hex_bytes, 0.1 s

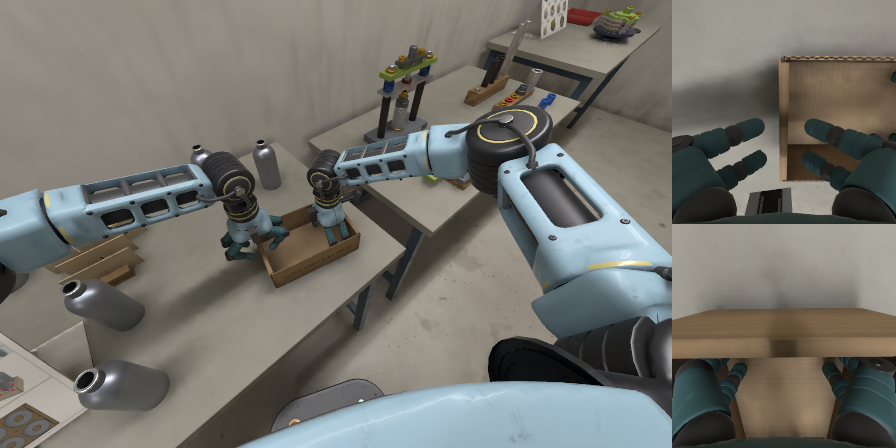R -19 558 403, 0 100 0, 48 0 -88, 86, tips 19 -51 131, 19 52 131, -19 52 131, -19 -51 131. L -176 498 314, 1 100 0, 88 -1 48, 34, tips 19 25 110, 19 -25 110, -19 -25 110, -19 25 110. Base. Camera 574, 0 79 62, 100 0 0

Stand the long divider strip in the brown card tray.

8048017EF80080080034C8008008008008008008008008008008008007FF7FA7F3800800800B10800800800800800800800800800800800800800800800
